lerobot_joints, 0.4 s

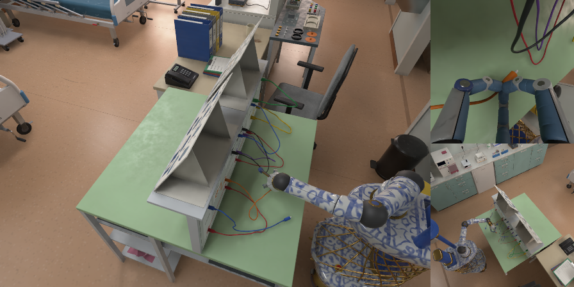R joints -63 71 -74 86 37 61 131, 586 77 52, 14 -53 -84, -74 -62 26, 1, tips 0 -8 133, 7 4 129, -7 7 133. Torso joints 468. Base. Camera 578 868 1185, 25 -61 -75, -93 -37 0
{"j1.pos": -63.1, "j2.pos": 71.2, "j3.pos": -73.7, "j4.pos": 85.6, "j5.pos": 37.4, "j6.pos": 61.0, "j7.pos": 131.1, "grip.pos": 1, "thumb_x.pos": 0.0, "thumb_y.pos": -7.7, "thumb_z.pos": 132.7, "index_x.pos": 6.9, "index_y.pos": 4.0, "index_z.pos": 128.9, "middle_x.pos": -7.1, "middle_y.pos": 7.0, "middle_z.pos": 133.0, "t1.pos": 468.5, "forward.pos": 0.0, "left.pos": 0.0, "turn_left.pos": 0.0}

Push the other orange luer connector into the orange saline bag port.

{"j1.pos": -70.5, "j2.pos": 64.9, "j3.pos": -77.5, "j4.pos": 89.2, "j5.pos": 33.8, "j6.pos": 59.5, "j7.pos": 126.8, "grip.pos": 0, "thumb_x.pos": 0.0, "thumb_y.pos": 1.7, "thumb_z.pos": 126.0, "index_x.pos": -0.5, "index_y.pos": 0.3, "index_z.pos": 124.3, "middle_x.pos": 5.0, "middle_y.pos": -2.3, "middle_z.pos": 122.1, "t1.pos": 468.4, "forward.pos": 0.1, "left.pos": 0.0, "turn_left.pos": 0.0}
